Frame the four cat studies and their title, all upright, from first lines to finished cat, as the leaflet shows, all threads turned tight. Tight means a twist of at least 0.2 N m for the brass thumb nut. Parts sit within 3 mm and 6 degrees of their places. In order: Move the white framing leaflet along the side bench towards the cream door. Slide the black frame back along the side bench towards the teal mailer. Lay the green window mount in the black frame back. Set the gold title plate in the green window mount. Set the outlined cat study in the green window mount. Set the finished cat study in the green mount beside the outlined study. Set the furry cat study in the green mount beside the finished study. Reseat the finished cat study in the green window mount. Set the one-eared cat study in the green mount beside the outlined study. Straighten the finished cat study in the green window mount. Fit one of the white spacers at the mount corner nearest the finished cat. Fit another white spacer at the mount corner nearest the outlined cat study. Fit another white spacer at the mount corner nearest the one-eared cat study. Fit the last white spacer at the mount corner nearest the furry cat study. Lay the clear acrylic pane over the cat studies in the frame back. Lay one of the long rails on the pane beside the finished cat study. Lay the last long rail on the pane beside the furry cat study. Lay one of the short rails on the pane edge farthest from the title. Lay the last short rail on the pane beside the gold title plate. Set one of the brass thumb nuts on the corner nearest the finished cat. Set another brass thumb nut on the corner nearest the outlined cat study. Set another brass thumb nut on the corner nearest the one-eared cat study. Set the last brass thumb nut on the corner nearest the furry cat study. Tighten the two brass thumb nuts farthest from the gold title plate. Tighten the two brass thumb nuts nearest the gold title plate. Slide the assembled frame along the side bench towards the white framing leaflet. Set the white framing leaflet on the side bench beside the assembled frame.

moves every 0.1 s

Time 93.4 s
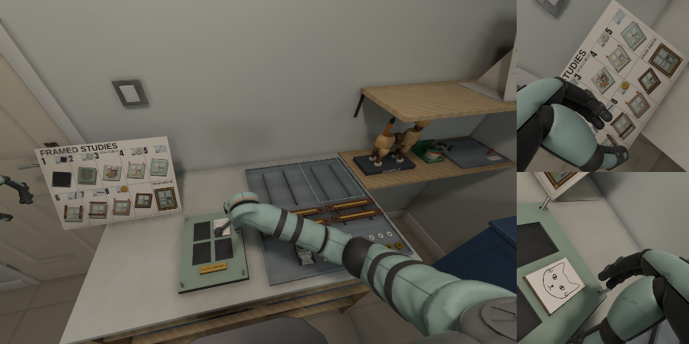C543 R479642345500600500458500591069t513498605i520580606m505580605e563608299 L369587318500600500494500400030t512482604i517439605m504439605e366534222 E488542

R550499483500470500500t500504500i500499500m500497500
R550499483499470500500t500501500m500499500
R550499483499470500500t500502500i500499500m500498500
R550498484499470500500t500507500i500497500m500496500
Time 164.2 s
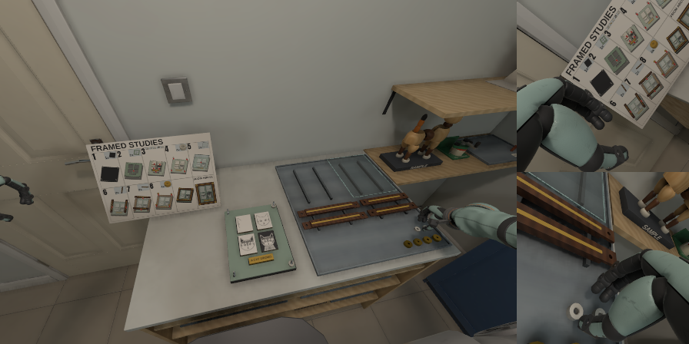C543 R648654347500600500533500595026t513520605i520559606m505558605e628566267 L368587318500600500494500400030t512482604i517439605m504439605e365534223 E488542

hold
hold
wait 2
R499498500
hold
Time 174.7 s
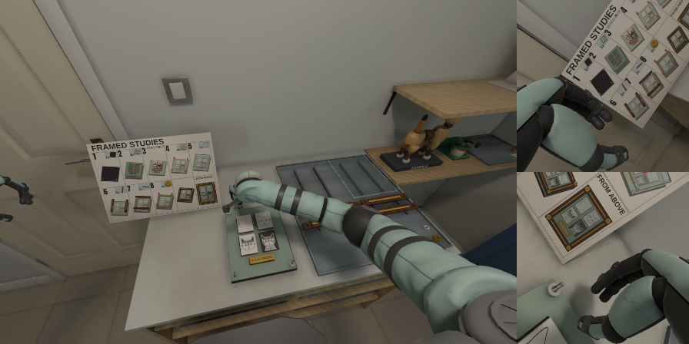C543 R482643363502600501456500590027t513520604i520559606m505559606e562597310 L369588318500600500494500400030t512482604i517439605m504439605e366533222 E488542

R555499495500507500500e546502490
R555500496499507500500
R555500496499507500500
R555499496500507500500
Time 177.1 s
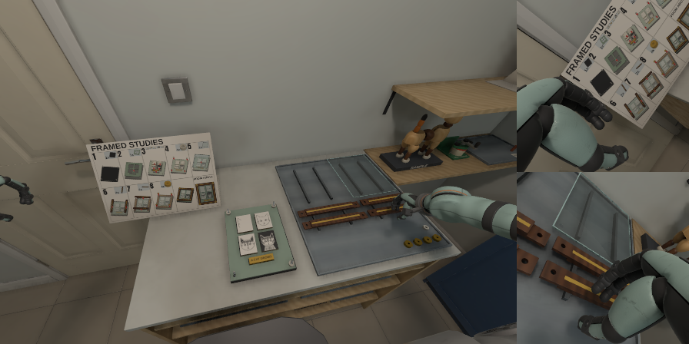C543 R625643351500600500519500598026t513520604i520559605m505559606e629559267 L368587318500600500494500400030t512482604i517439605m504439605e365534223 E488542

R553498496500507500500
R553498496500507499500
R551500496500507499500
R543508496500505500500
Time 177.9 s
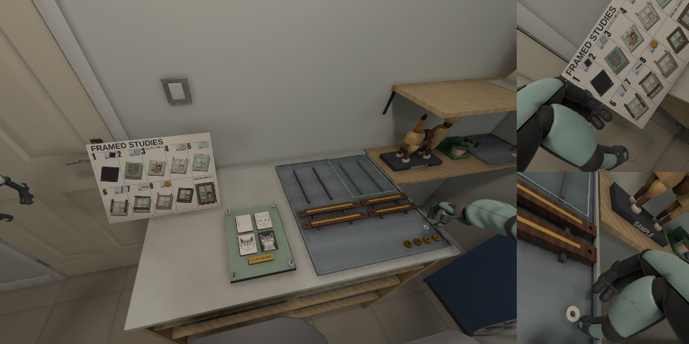C543 R657652349499600500532500595026t513520604i520559605m505559606e627569269 L368587318500600500494500400030t512482604i517439605m504439605e365534223 E488542

hold
hold
R499498499
hold
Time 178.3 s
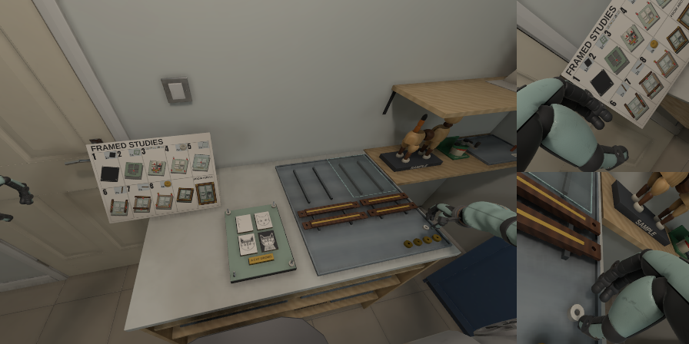C543 R657654349500600500532500595026t513520604i520559605m505559606e627571270 L368587318500600500494500400030t512482604i517439605m504439605e365534223 E488542

hold
hold
R499498499
hold
hold
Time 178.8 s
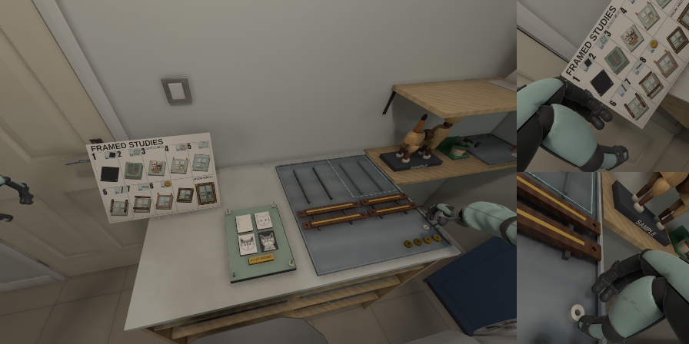C543 R657654349500600500532500595026t513520604i520559605m505559606e627570270 L368587318500600500494500400030t512482604i517439605m504439605e365534223 E488542

hold
R499504499
R499510499500501500500
R500512499
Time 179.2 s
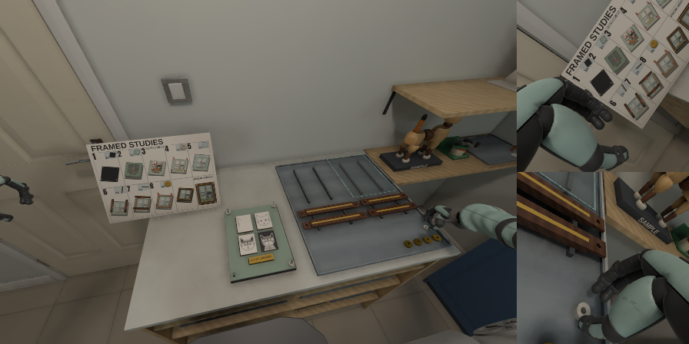C543 R656656349500600500533500594026t513520604i520559605m505559606e626572270 L368587318500600500494500400030t512482604i517439605m504439605e365534223 E488542

R500512499
R500509500
R500506500
R500502499
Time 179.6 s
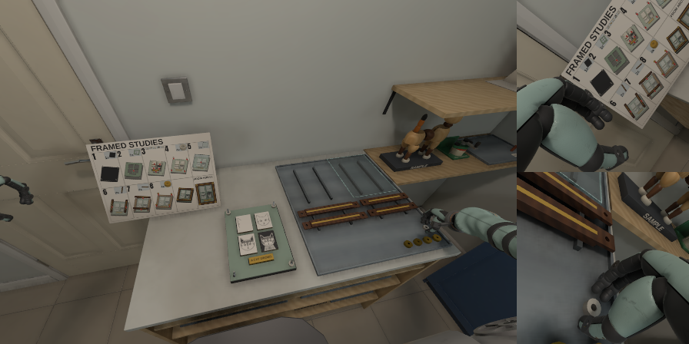C543 R657661349500600500533500594026t513520604i520559605m505559605e624577271 L368587318500600500494500400030t512482604i517439605m504439605e365534223 E488542

hold
hold
hold
Rt499504500i500496500m500494499
hold
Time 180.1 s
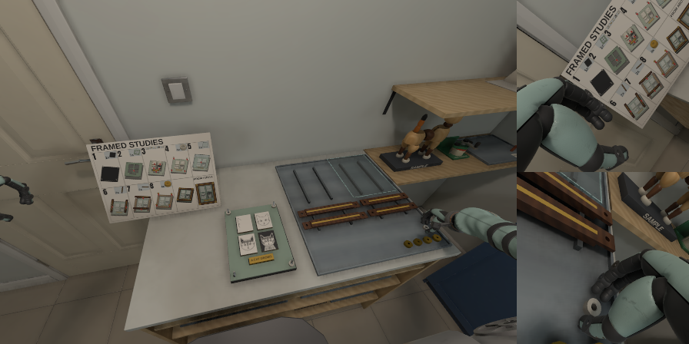C543 R657661349500600500533500594023t513521604i520557605m505557605e624577271 L368587318500600500494500400030t512482604i517439605m504439605e365534223 E488542

hold
Rt500504500i500496500m500495500
Ri500496500
Rt500504500m500496500
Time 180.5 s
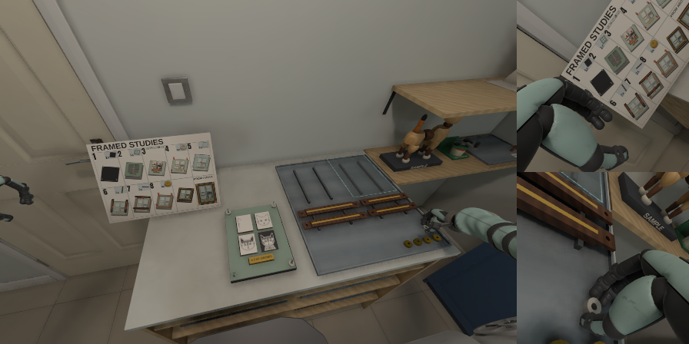C543 R657661349500600500533500594017t513523604i520553605m505552605e624577271 L368587318500600500494500400030t512482604i517439605m504439605e365534223 E488542

Rt500505500i500496500m500496500
Rt500505500i500496500m500496500
Rt500502500i500496500m500495500
Rt500504499i500500499m500499500
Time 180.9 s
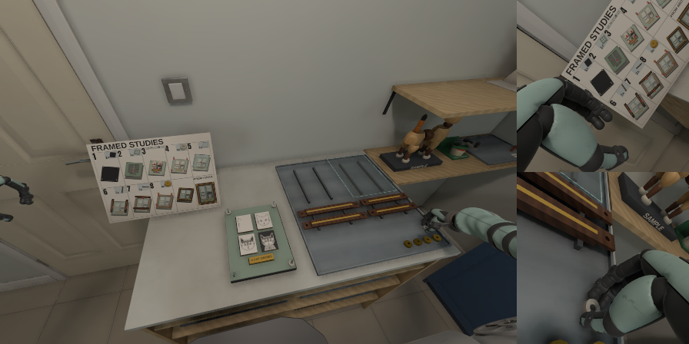C543 R657661349500600500533500594012t513524605i520549605m505548606e624577271 L368587318500600500494500400030t512482604i517439605m504439605e365534223 E488542

Rt500508498i500499499m500498499
Rt501510497i500498499
R500494499m500497498
R500483500i499497499
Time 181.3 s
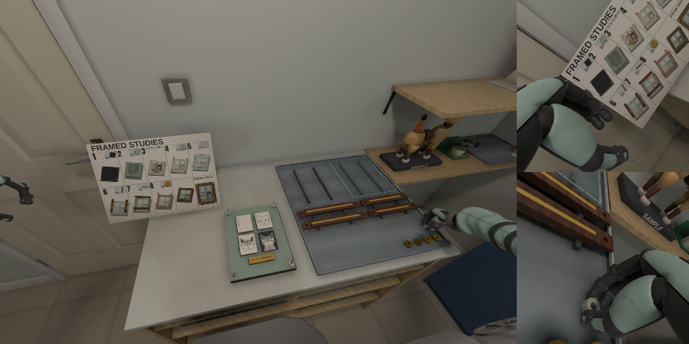C543 R656659349500600500533500594011t513526604i520550605m505549605e624576271 L368587318500600500494500400030t512482604i517439605m504439605e365534223 E488542

R500472500t500506499
R499466499i499496499e510467496
R492466497500498500500e509464495
R479470494500495500500t500508498e507461493
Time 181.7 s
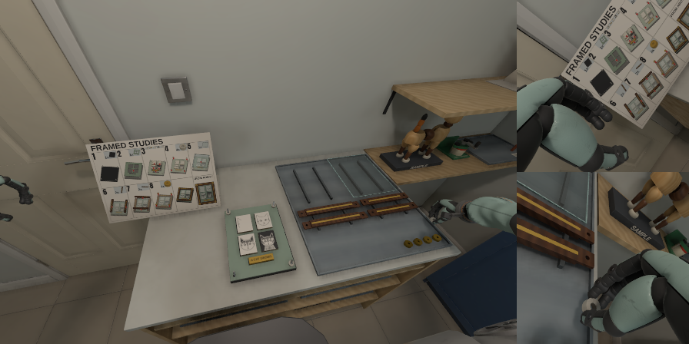C543 R654646348501600500531500595011t513526605i520550605m505549605e628563269 L368587318500600500494500400030t512482604i517439605m504439605e365534223 E488542

R466479491500491500500
R455490488500488501500
R449497486500487501500
R448499486500487500500
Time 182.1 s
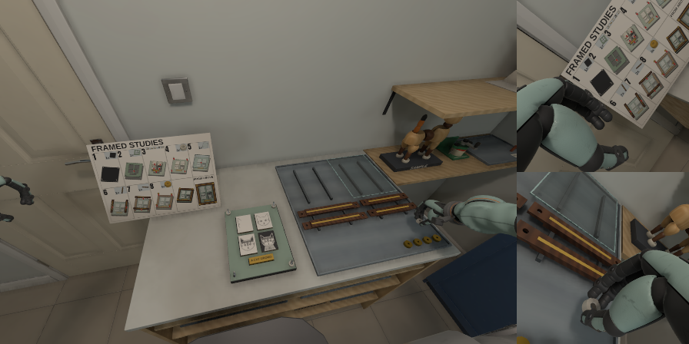C543 R635643344501600500515500599011t513526605i520550605m505549605e630551266 L368588318500600500494500400030t512482604i517439605m504439605e365534223 E488542

R448499486500486501500
R448499486500486501500
R448499487500487501500
R449499487500487501500
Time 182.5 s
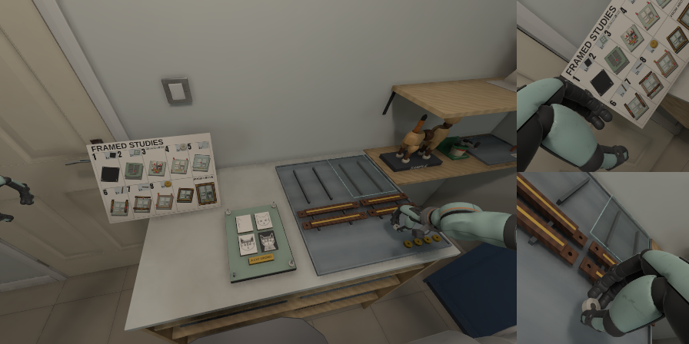C543 R613643339500600500495500600011t513526605i520550605m505549605e631551262 L368588318500600500494500400030t512482604i517439605m504439605e365534223 E488542

R449499487500487501500
R449499486500486500500
R450498487500486500500
R450498487500487501500
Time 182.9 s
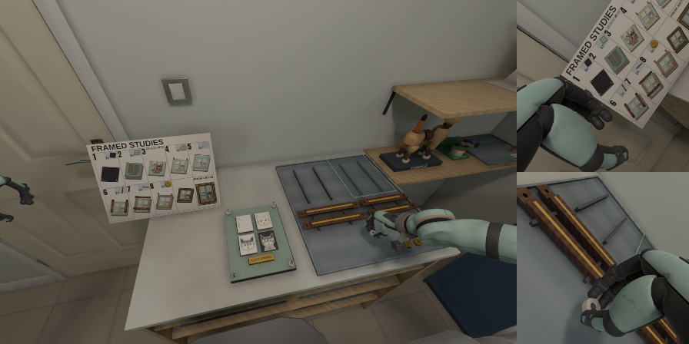C543 R590643333501600500474500597011t513526605i520550605m505549605e631556261 L368588318500600500494500400030t512482604i517439605m504439605e365534223 E488542

R450499487500487501500
R450499487500487500500
R450498487500487500500
R451498487499487501500
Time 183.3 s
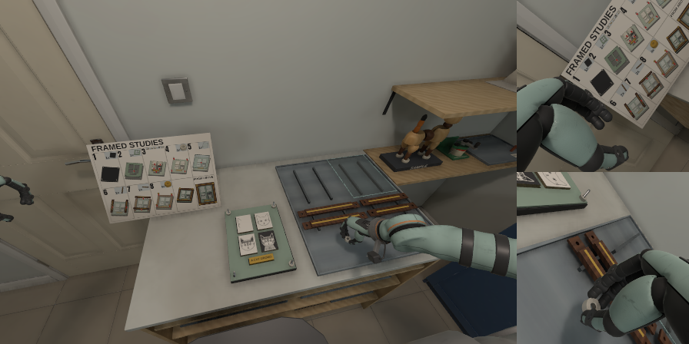C543 R568643328501600500456500590011t513526605i520550605m505549605e630565263 L368588318500600500494500400030t512482604i517439605m504439605e365534223 E488542

R451499487499487501500
R450499487500487501500
R450499487500487501500
R451499487500487500500
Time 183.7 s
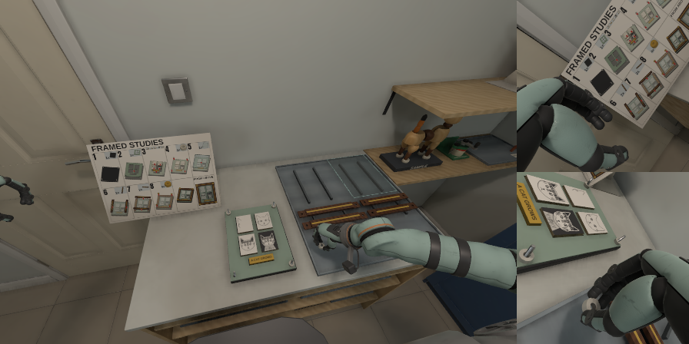C543 R546643323500600500439500579011t513526605i520550605m505549605e624578270 L368588318500600500494500400030t512482604i517439605m504439605e365534223 E488542

R450498487500487500500
R450498487500486501500
R451498487500486501500
R451498487500487500500
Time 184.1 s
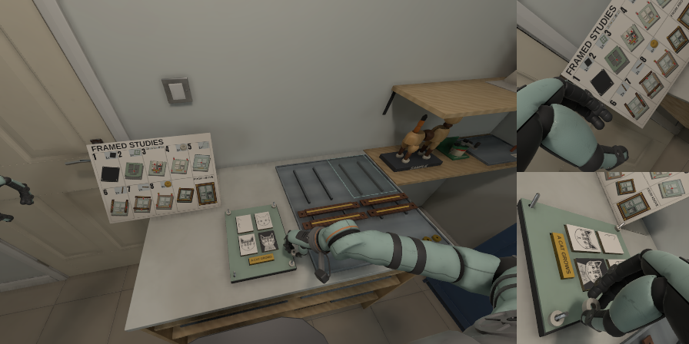C543 R524643318501600501424500565011t513526605i520550605m505549605e614591279 L368588318500600500494500400030t512482604i517439605m504439605e365534223 E488542

R451499487499487500500
R451499487499487501500
R451498487500487501500
R451498487500487501500
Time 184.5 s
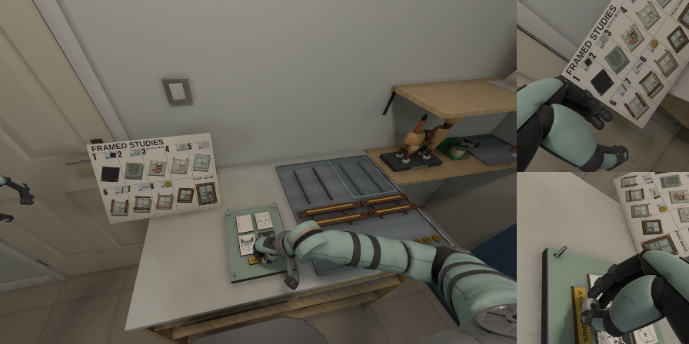C543 R502643313500600500413500549011t513526605i520550605m505549605e598601289 L368588318500600500494500400030t512482604i517439605m504439605e366534223 E488542

R451498487500487500500
R453499487500488500500
R463504489500490501500
R479512493500494501500
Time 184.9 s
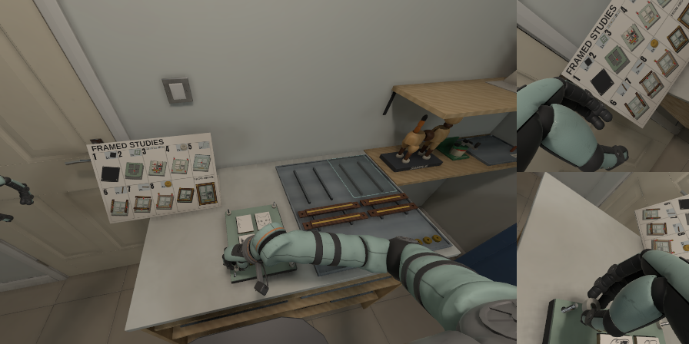C543 R484645308501600500406501534011t513526605i520550605m505549605e580606296 L368588318500600500494500400030t512482604i517439605m504439605e366534223 E488542

R493513497
R500506499
R502501499
hold
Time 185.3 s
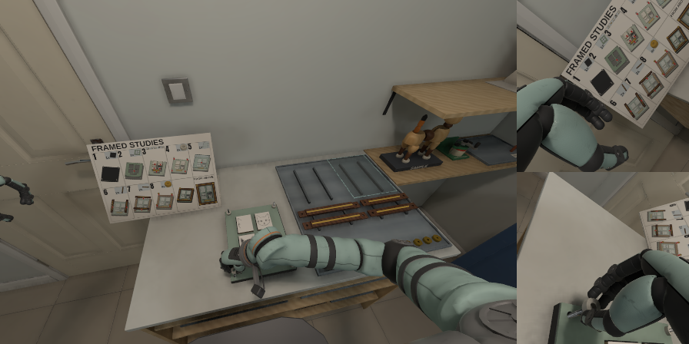C543 R482648308500600500406500533011t513526605i520550605m505549605e578608295 L368588318500600500494500400030t512482604i517439605m504439605e366534223 E488542

hold
hold
hold
hold
R502499500
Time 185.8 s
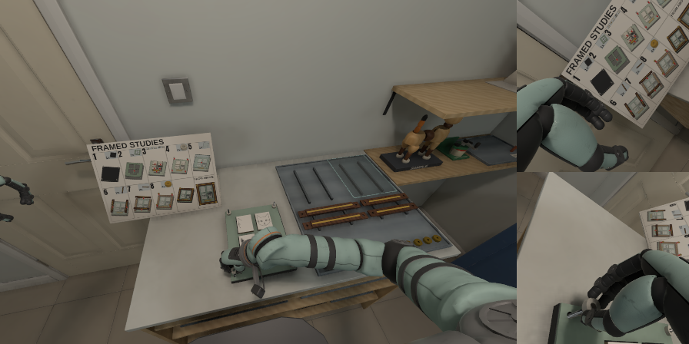C543 R482648308500600500406500533011t513526605i520550605m505549605e578608295 L368588318500600500494500400030t512482604i517439605m504439605e366534223 E488542

hold
hold
hold
R501503499
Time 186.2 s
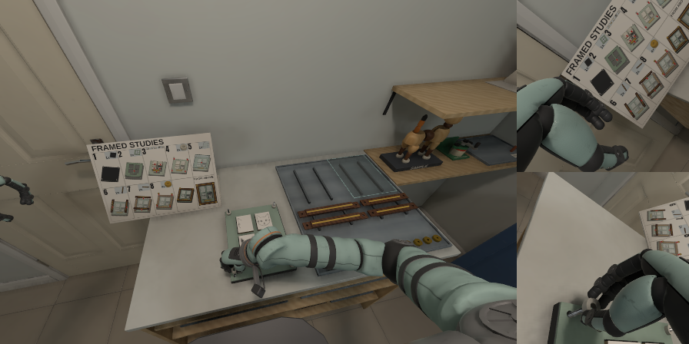C543 R482648308500600500406500533011t513526605i520550605m505549605e578607295 L368588318500600500494500400030t512482604i517439605m504439605e366534223 E488542

R501507499
R501507499
R501505499
hold
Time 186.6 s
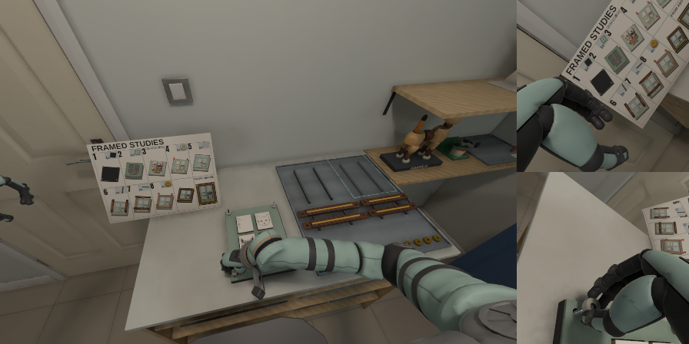C543 R483651308500600500406500533011t513526605i520550605m505549605e578608294 L368588318500600500494500400030t512482604i517439605m504439605e366534223 E488542

R501500499
hold
hold
R501505499
R501511499
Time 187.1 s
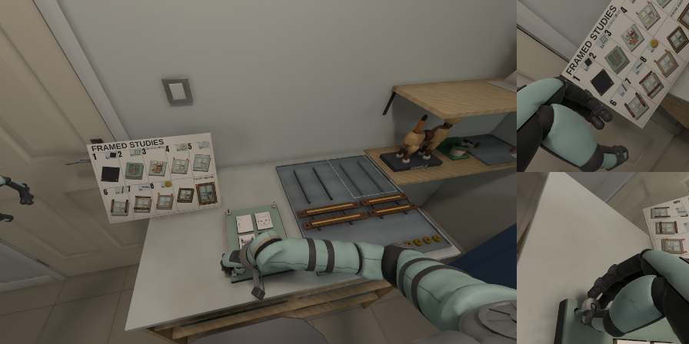C543 R483653308500600500406500533011t513526605i520550605m505549605e578609294 L368588318500600500494500400030t512482604i517439605m504439605e366534223 E488542

R501512499
R501510499
hold
hold
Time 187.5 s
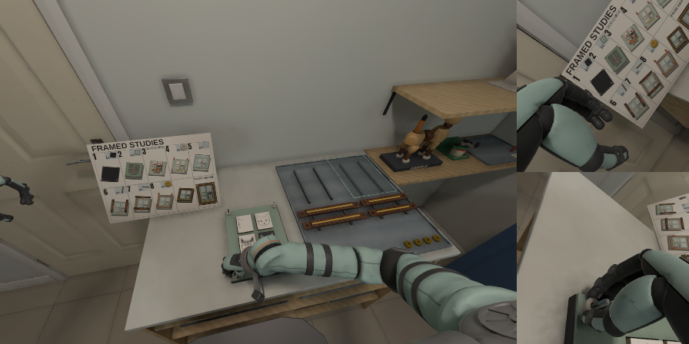C543 R482657308500600500406500533011t513526605i520550605m505549605e578610292 L368588318500600500494500400030t512482604i517439605m504439605e366534223 E488542

R501499499
hold
Rt500505499i499497499m500497499
R501499499500499500500t500502500i500499500m500499500
R501499499500498500500t500499500i500501500m500501500
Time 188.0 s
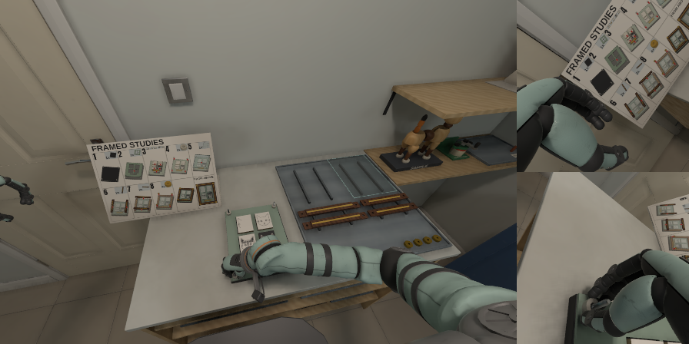C543 R482657308500600500405500533012t513525605i520550605m505549605e578610292 L368588318500600500494500400030t512482604i517439605m504439605e366534223 E488542

R501498500500498500500t500499500i500502500m500501500
R501498500500498501500t500498500i500502500m500502500
R501498499500498501500t500498500i500503500m500503500
R501496499500498500500t500495500i500506500m500507500
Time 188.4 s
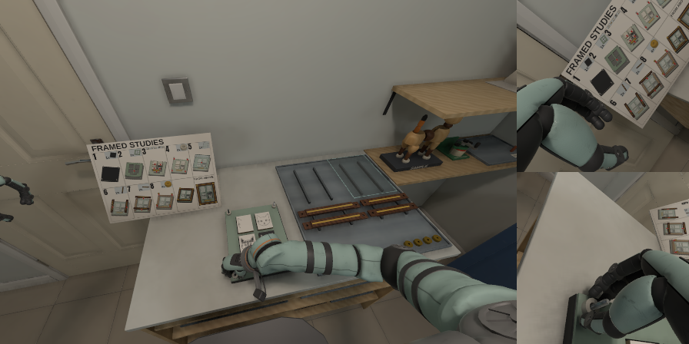C543 R482657308500600500404500529017t513523605i520553605m505552605e578609293 L368588318500600500494500400030t512482604i517439605m504439605e366534223 E488542

R501489499500501500500i500506500m500507500
R501481499500504500500t500497500m500506500
R502472499500504500500
R501465500
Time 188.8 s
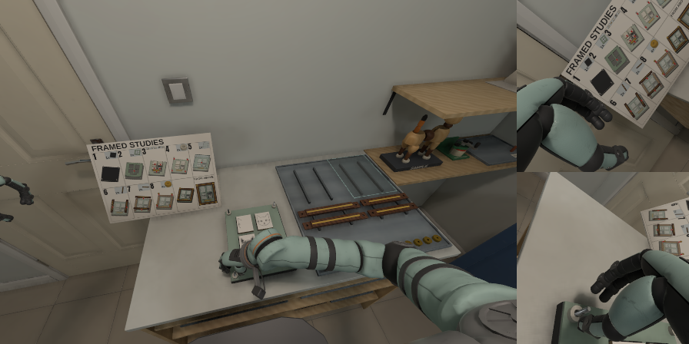C543 R482648307500600500406500533026t513519605i520558605m506559605e578608295 L368588318500600500494500400030t512482604i517439605m504439605e366534223 E488542

R501461500
R501460499t500501500
R501460499
R501460499
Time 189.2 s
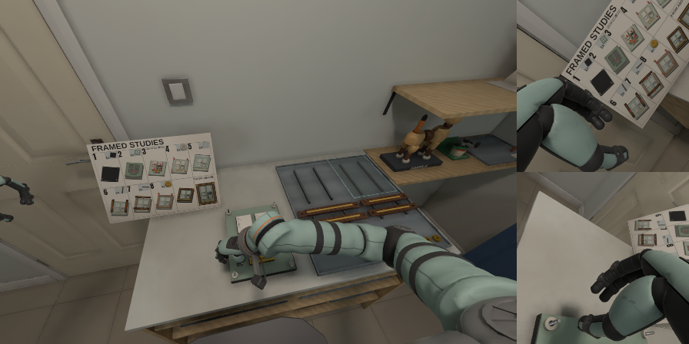C543 R482633307500600500406500533026t513520605i520558605m506559605e577602301 L368588318500600500494500400030t512482604i517439605m504439605e366534223 E488542

R501460500
R501460500
R501461499
R501463499
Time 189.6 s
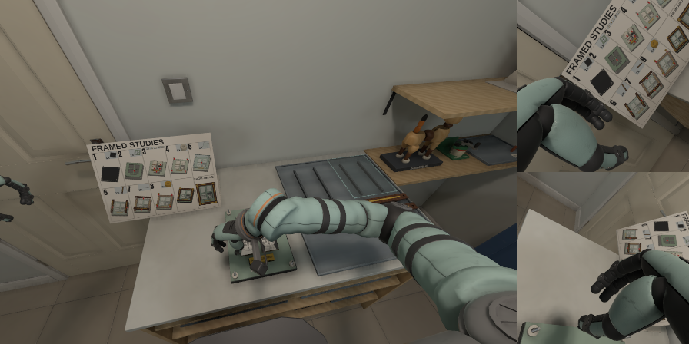C543 R482616308500600500406500533026t513520605i520558605m506559605e575593310 L368588318500600500494500400030t512482604i517439605m504439605e366534223 E488542

R501469499
R501477499
R501487499
hold
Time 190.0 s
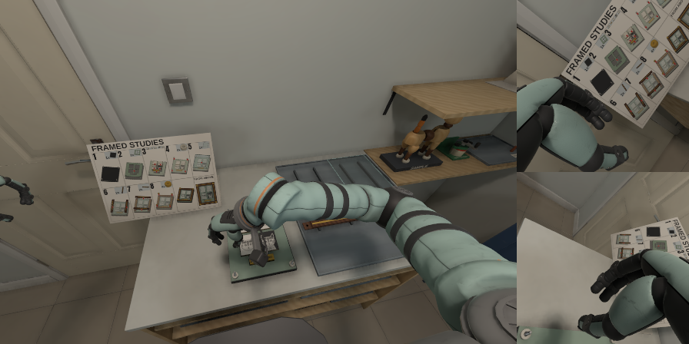C543 R482606307500600500406500533026t513520605i520558605m506559605e573586315 L368588318500600500494500400030t512482604i517439605m504439605e366534222 E488542

hold
hold
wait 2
B500496500
B500488500
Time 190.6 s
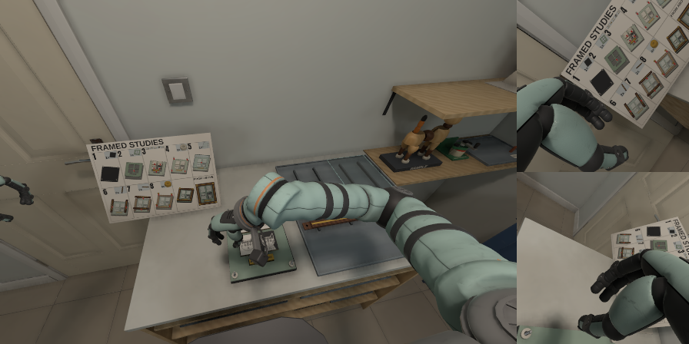C543 R483606308500600500406500533026t513520605i520558605m506559605e574586315 L369588318500600500494500400030t512482604i517439605m504439605e367534223 E488542

B500479500
B500470499
B500463499
B499456499
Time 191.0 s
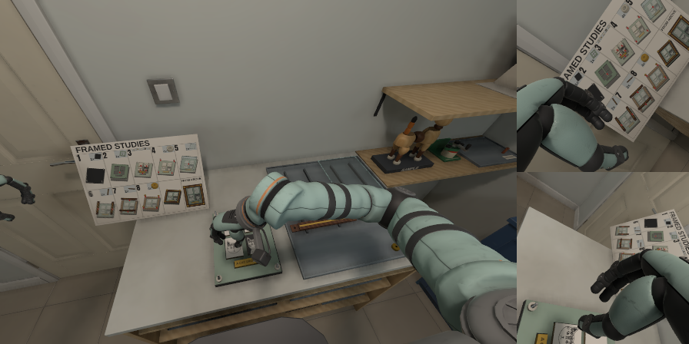C543 R483606308500600500406500533026t513520605i520558605m506559605e573586314 L369588318500600500494500400030t512482604i517439605m504439605e364534222 E488542

B499449499
B500443499
B500439499
B500436499
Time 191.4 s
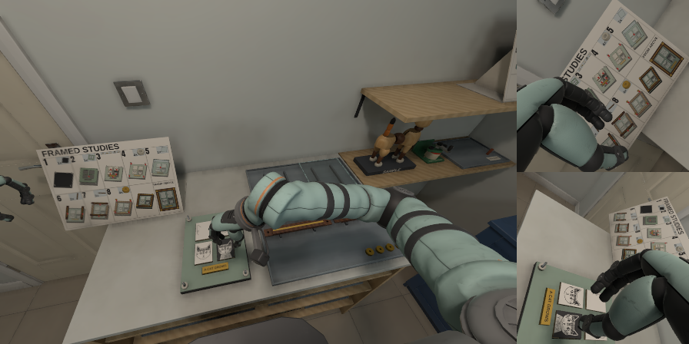C543 R483606308500600500406500533026t513520605i520558605m506559605e571586314 L369588318500600500494500400030t512482604i517439605m504439605e363534222 E488542

B500433499
B499430499
B499430499
B500431499
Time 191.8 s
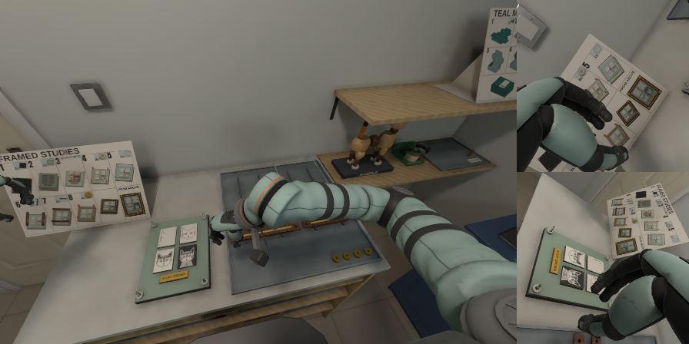C543 R483606307500600500406500533026t513520605i520558605m506559605e573586315 L369588318500600500494500400030t512482604i517439605m504439605e366534222 E488542

B500432499
R500499500 B499435499
B499439499
B500445499
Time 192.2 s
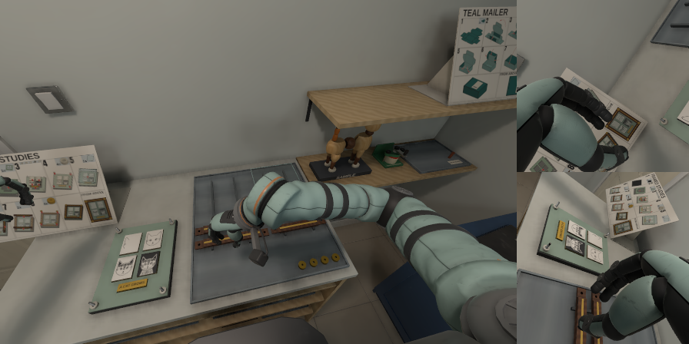C543 R482606307500600500406500533026t513520605i520558605m506559605e569585314 L368587318500600500494500400030t512482604i517439605m504439605e362534222 E488542

B500450499
B500456499
B500463499
B500471500
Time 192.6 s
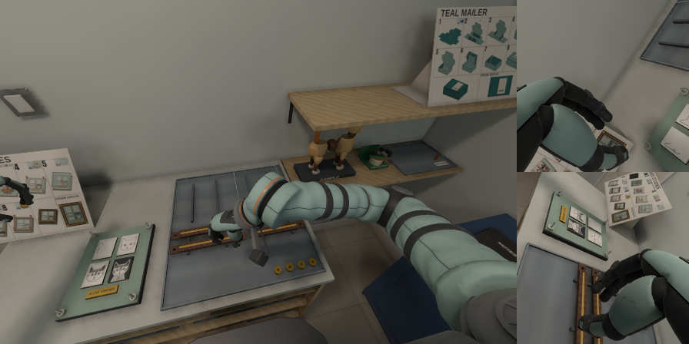C543 R482606307500600500406500533026t513520605i520558605m506559605e570586314 L368587318500600500494500400030t512482604i517439605m504439605e363534222 E488542

B499479500
B500488500
hold
hold
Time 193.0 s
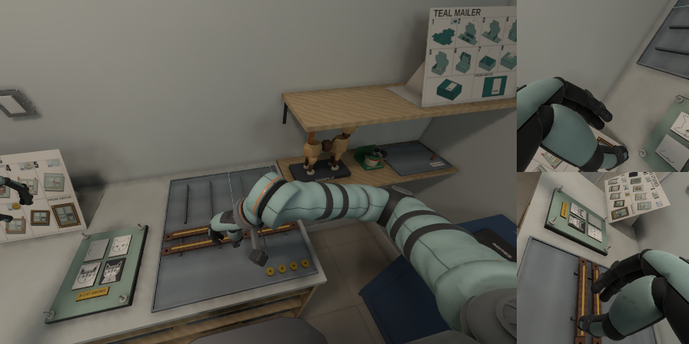C543 R482606308500600500406500533026t513520605i520558605m506559605e572586315 L368587318500600500494500400030t512482604i517439605m504439605e365534222 E488542

hold
hold
hold
hold
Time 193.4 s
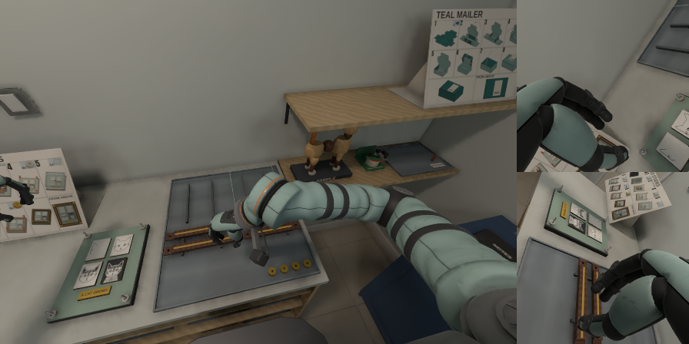C543 R483606308500600500406500533026t513520605i520558605m506559605e574586315 L369588318500600500494500400030t512482604i517439605m504439605e367534223 E488542

R503499499 L503498499
R501504499e501496505 L501504499e500506501
R499511499e502495509 L500511499e499513501
R499517500e502501510 L500517500e500518502
